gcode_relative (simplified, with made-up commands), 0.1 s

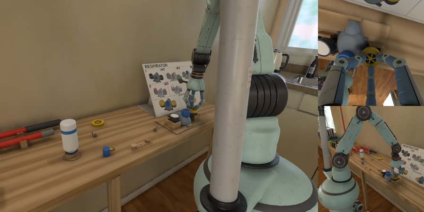R 330 -236 90, 0 0 -100, -29 -96 0, 28, tips 0 -22 147, 19 11 147, -19 11 147. Base. Camera -208 497 438, 68 -62 -38, -65 -76 8

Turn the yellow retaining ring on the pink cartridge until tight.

G91 G1 X0.0 Y0.0 Z0.0 A-0.1 B0.0 C13.0 S28.0
